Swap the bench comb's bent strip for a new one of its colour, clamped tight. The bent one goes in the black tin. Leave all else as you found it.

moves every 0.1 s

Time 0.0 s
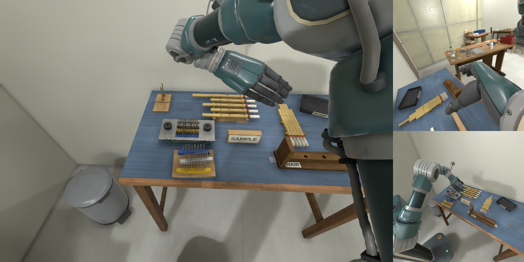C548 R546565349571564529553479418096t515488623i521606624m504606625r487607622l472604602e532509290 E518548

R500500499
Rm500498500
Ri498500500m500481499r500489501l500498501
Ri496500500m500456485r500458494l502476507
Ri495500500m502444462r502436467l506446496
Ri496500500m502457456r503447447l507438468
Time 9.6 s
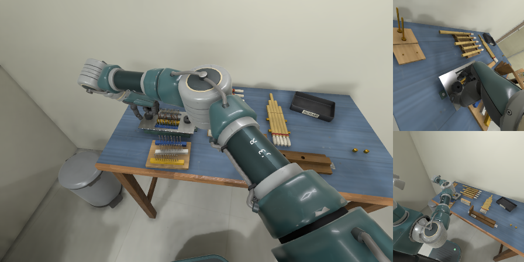C550 R458618367500600500591500542028t515517625i515576625m506544574r490540566l479539560e507557317 E492550

R501502496t500505500i500497500
R501502497t500507500i500495500
Rt500507500
Rt500506500i500495500
Rt500505500i500495500
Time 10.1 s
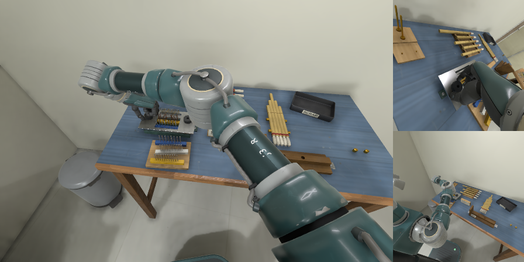C550 R458619367500600500591500542018t515524625i515571625m506544574r490540566l479539560e507558318 E492550

Rt500505500i500495500
Rt500500499i500495500
Rt500503499i500499500
Rt501518495i502484496m500500498r500500498l500500498
Rt503533488i504471488m500500497r500500497
Rt505543480i507461480m500500497l500500497
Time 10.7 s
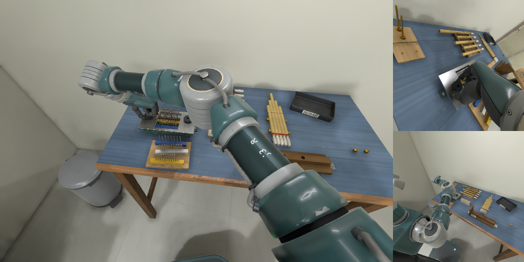C550 R458619366500600500591500542012t515528624i515566625m506544572r490540564l479540558e507558317 E492550

Rm500500497r500500497
R501499499500498500500m500500497r500500497l501501497
R501499499500488499500m500500497
R501499499501477500500m500500497r500500497l501501498
R501499499500466500500m500500497l500500498
R501499499500459500500m500500497r500501497l500500498
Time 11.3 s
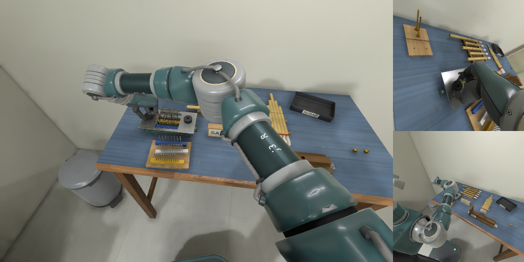C550 R458619366500600500575500566011t516528624i515566625m506544567r490540560l479541554e515555321 E492550

R501499499500456500500
R501499499501455500500t504541481m500500497r500501497l500501498e547516511
R501499499500455500500
R501499499500458500500
R501499499501472500500m500501499r500501499l500501499
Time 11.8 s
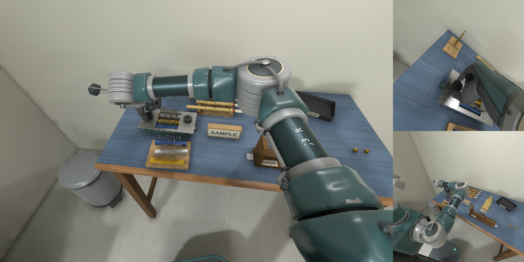C550 R458618366500600500509500600011t516528624i515566625m506544564r490541557l478541552e536556325 E492550

hold
hold
Rt502540481i508461480r499501499
hold
Rt500522493i503479493
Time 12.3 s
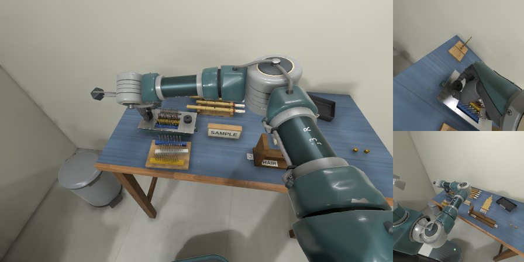C550 R458618366500600501498499600012t516529624i515567625m506545563r490543556l478542551e539556325 E492550

Rt501500500i501500500r501499500
Rt500499500i500501500
Rt500498500i500501500
Rt500498500i500501500
Rt500498500i500502500
Rt499491500i500508500m500499504r499500503l501498502
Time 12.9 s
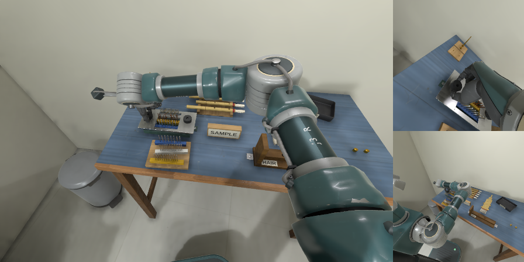C550 R458618366500600501499499600017t517525625i515570626m506545563r491542556l478542551e539556325 E492550

Rt499492500i500506500m500498507r499499503l500499502
Rt499495500i500503500m500498508r500499507l500499504
Rm500500506l500499503
R499498498m500501504l501497504
R498497496t499501500m500501503r500500502l501498503
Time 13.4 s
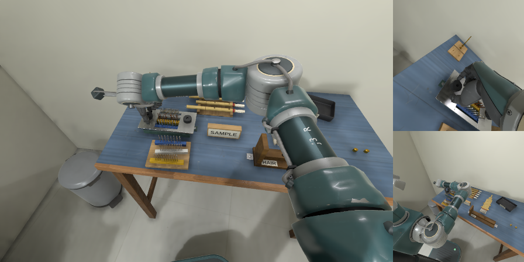C550 R458618366500600500499500600025t516518625i515575626m506543572r491540563l478540556e539556325 E492550

R492496491r499500502l501499504
R483498485
R483499478r500500502
R494500471i500497500
R511500474i501495500
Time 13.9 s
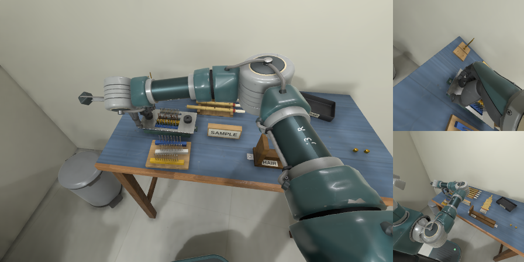C551 R453617358500600501499499600027t515519625i515580626m506544574r490540566l479539559e536555324 E492550

R526500485i500493499
R530500503i499495499
R524501520
R507501528i498504500
R489501526i498508501
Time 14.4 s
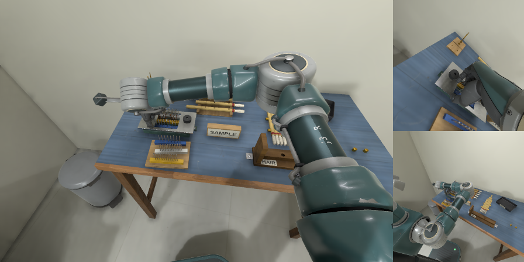C550 R462617361500600501499499600021t515519625i515567624m506544574r490540566l479539560e544555325 E492550

R475500513i499509501
R470499495i500506501
R478499480500499500500i501502500
R495500471i501499500
R512500475i500498500
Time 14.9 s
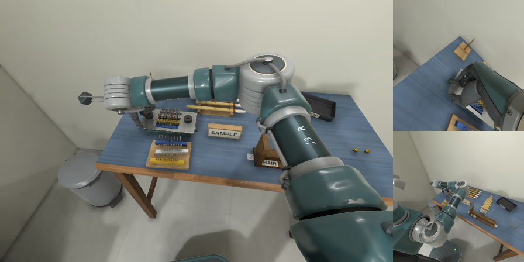C550 R453617358500600500498500600027t515519625i515579625m506544574r490540566l479539560e536555325 E492550

R526500486i500496500
R530500504i498496500
R524500521i498500500
R507500529i498505500
R488500527i498508501
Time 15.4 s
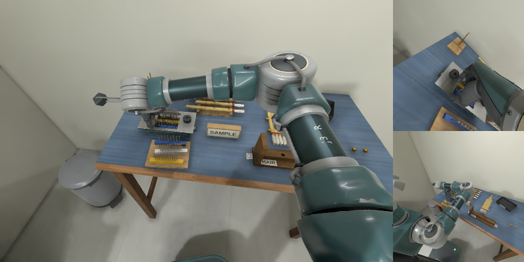C550 R462617361500600500498500600022t515519625i515569625m506544574r490540566l479539560e544554325 E492550

R475500513i499508501
R470499495i500506501
R479499480
R495499471i501498500
R512499475i501496500
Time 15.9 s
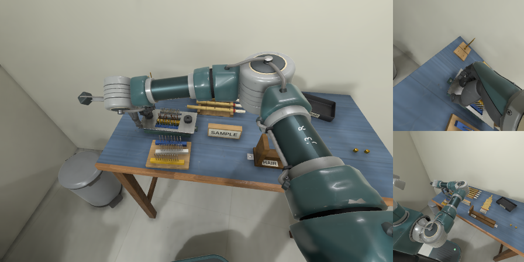C550 R453617358500600500498500600027t515519625i515580626m506544574r490540566l479539560e536554325 E492550

R526500487i500494499e526502501
R530500504i498495499
R524500521i498500499
R507501528
R488501527i499508501
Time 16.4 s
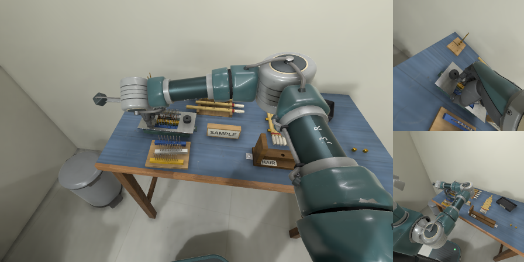C550 R462617361500600500498500600022t515519625i515568624m506544574r490540566l479539560e544555325 E492550

R475501513i499508501
R470499495i500506501
R479499480
R495499472i501498500
R512499475i501497500
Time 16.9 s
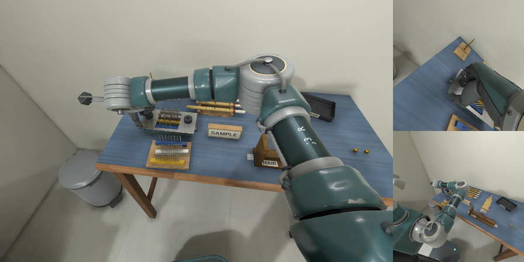C550 R453617358500600500498500600027t515519625i515579626m506544574r490540566l479539560e536555325 E492550

R526500486i500495500
R530500504
R524501521i498500500
R507501529
R488501527i498508501
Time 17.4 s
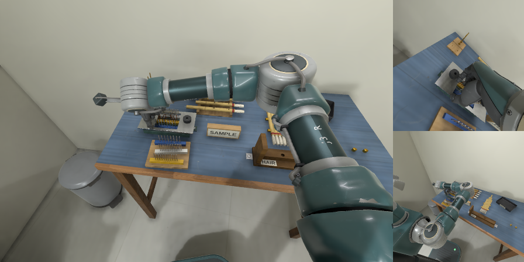C550 R462617361500600500498500600022t515519625i515568625m506544574r490540566l479539560e544555325 E492550

R475500514i499508500
R470499495i500506500
R479499480
R495499471i501499500
R512499475i500497500
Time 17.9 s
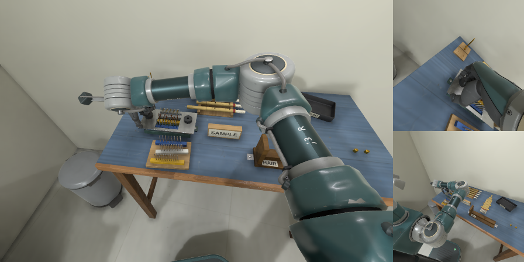C550 R453617358500600500498500600027t515519625i515580626m506544574r490540566l479539560e536555325 E492550

R526500486i500495500
R530500504i498494500
R525500521i498499500
R508501529i498504500
R489501528i498508501
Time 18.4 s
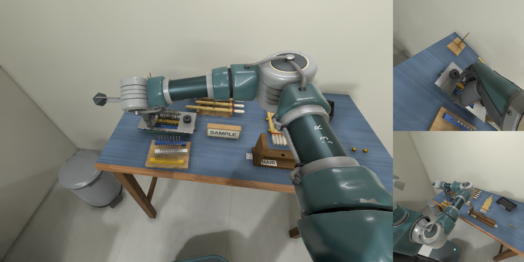C550 R462617361500600500498500600022t515519625i515569625m506544574r490540566l479539560e544554325 E492550

R480500518i499508500
R486498506
R496498500i501501500
Ri501499501
hold
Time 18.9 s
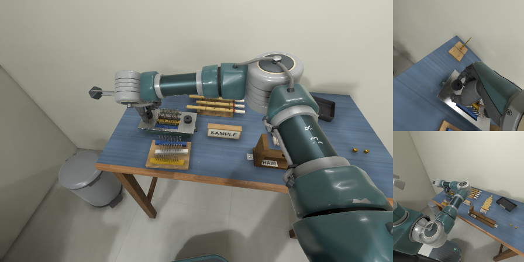C550 R458617365500600500498500600025t515519625i515576625m506544574r490540566l479539560e539555325 E492550

Ri500498500
hold
R499500499
hold
R499500499
hold
R499500499
hold
R497500498
R489499491
R482499483
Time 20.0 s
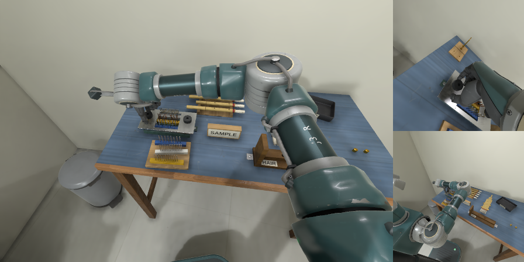C550 R456617364500600500499500600025t515519625i515576626m506544574r490540566l479539560e538555325 E492550

R487499474
R502499471
R519499479i500495500
R529500494
R527500512i499498500e525502500
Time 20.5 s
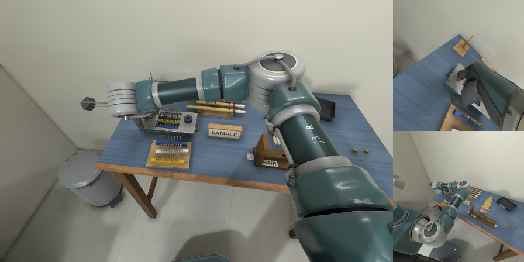C550 R458617355500600501498499600022t515519625i516570625m506544574r490540566l479539560e541554325 E492550

R517501525i499503500e514505500
R497501529i499507500
R481500523i499511501
R471501504i499509501
R472499487i501504500
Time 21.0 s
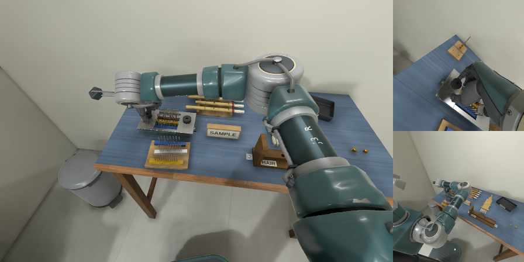C551 R456617364500600500498500600025t515519625i514576625m506544574r490540566l479539560e538555325 E492550

R487499475
R503499472i501499500
R520500480i500498500
R528501494i499496500
R527501513i498498500
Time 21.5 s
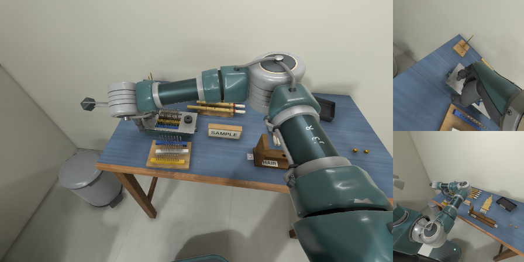C550 R458617355500600501498499600023t515519625i516571625m506544574r490540566l479539560e542554325 E492550

R516501526
R496500529i499506501
R482500523i499505500
R482499513i500502500
R492499506
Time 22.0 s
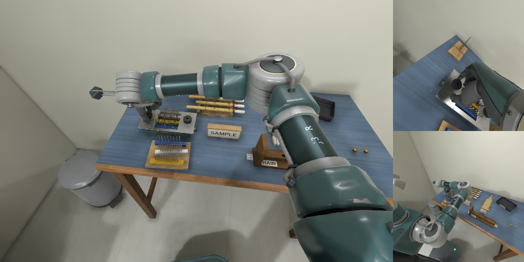C550 R458617365500600500498500600025t515519625i514576625m506544574r490540566l479539560e539555325 E492550

R500499503i501499500
hold
hold
Rt500504500i500497500
Rt500506500i500495500
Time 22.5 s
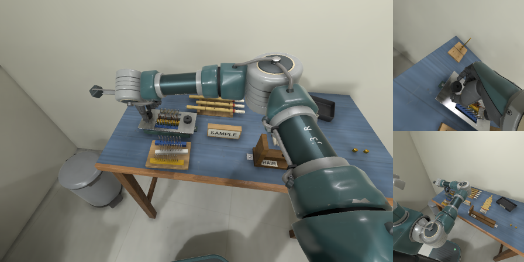C550 R457617367500600500498500600023t515521625i515574625m506544574r490540566l479539560e539555325 E492550

Ri500495500
Rt500505500i500495500
Rt500505500i500495500
Rt500505500i500495500
Rt500501500i500499500
Rt501508498i501492498m500500499r500500499l500501499
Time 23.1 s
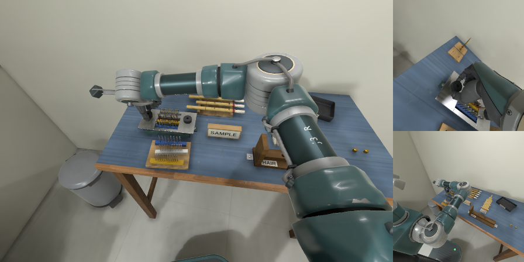C550 R457617367500600500498500600015t515526625i515568626m506544574r490540566l479539560e539555325 E492550

Rt501516495i502484495m500500497r500500497l500500498
Rt502522493i503478493l501500497
Rm500500497r500500497l501500497
Rt502522493m500500497r500500497
Rm500500497l500500497
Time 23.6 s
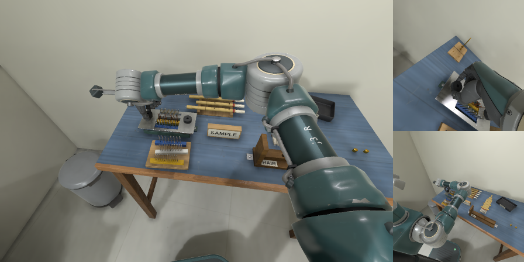C550 R457617367500600500498500600012t515528624i515566625m507544570r490540562l479539556e539555325 E492550

Rm500500497r500500497
hold
Rm500500497r500500497l500501498
R499499499
R499497499
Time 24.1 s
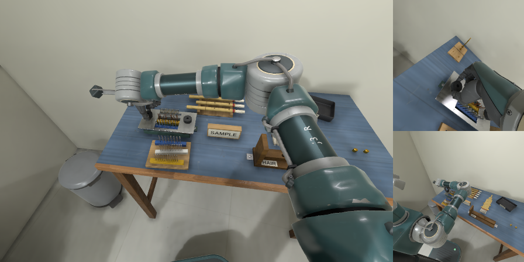C550 R457617366500600500498500600012t515528624i515567625m507544566r491540558l479540553e539555325 E492550

R499496499m500500497r499501498l500501499
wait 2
Rm500501499r500502499l500501499
hold
R500498499
R500494498
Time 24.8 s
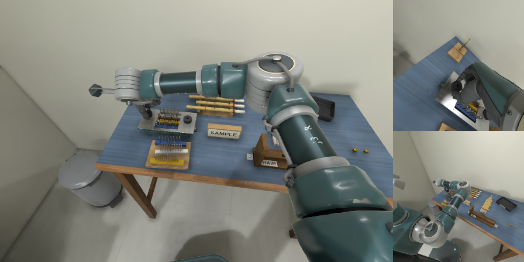C550 R457616367500600500498500600013t515528624i515567625m507545563r490543556l478542551e539554325 E492550

R497489499
R483488504
R467491510
R456501512
R456511512
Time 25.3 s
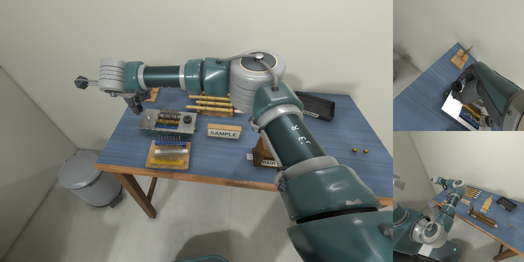C550 R447612370500600500498500600013t515528624i515567625m507545563r490543556l478542551e527554324 E492550

R466525510
R478534507e474541491
R490532503e486541494
R498524500e495529496
R501512500
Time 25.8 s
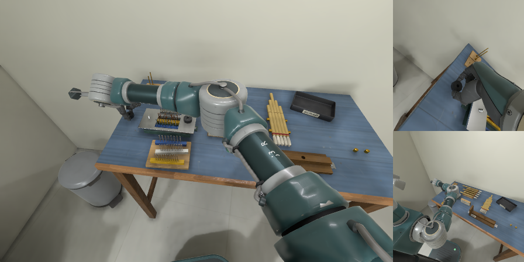C550 R437625373501600500498500600013t515528624i515567625m507545563r490543556l478542551e515567320 E492550

R501508499t502516495i502484495
Rt501506499i501494499
R500501499t500499500i500501500
R500500499t500499500
Rt500498500i500502500
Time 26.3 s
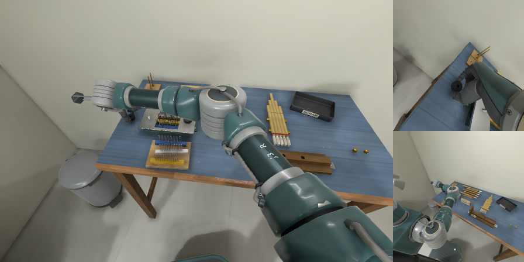C550 R437628373500600500498500600016t514526624i515569625m507545563r490543556l478542551e515569320 E492550

Rt500498500i500502500
Rt500494500i500506500m500500502r500499501l500499501
Rt500494500m500499506r500497503
Rm500498507r500498506l501498505
Rt501498500i500501500m500499507r500499504l501499504
Rm500500506r500500503l501498504
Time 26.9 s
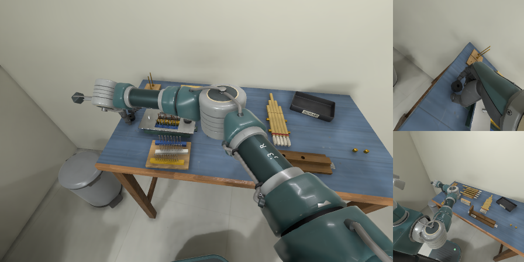C550 R437628373500600500498500600024t514520624i515575625m507543570r490540561l479540555e516569320 E492550

Rr500500502l500499504
Rr500500502l500500504
Rr500500502
Rm499500501r500500502
Rr500500502
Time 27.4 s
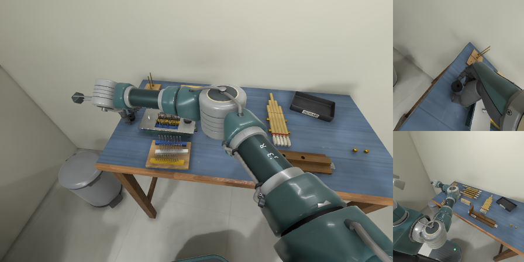C550 R437628373500600500498500600024t515519624i515575625m506544574r490540564l478539559e516569320 E492550

R500492499r500500502
R500479499
R501463498500501500500
R504451497500502500500
R515452495500508500500
